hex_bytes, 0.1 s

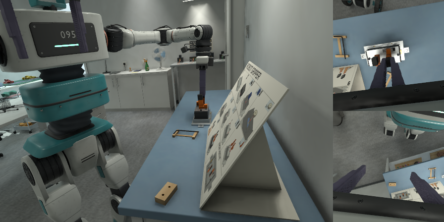R -260 -11 492, 0 100 0, 62 0 78, 128. L 143 231 895, -5 100 1, 24 1 97, 12. Base. Camera 351, -3 32 95, 99 10 0

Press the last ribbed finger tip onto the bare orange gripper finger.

8008008008008008000007FE8007FC800807800CDB800800800
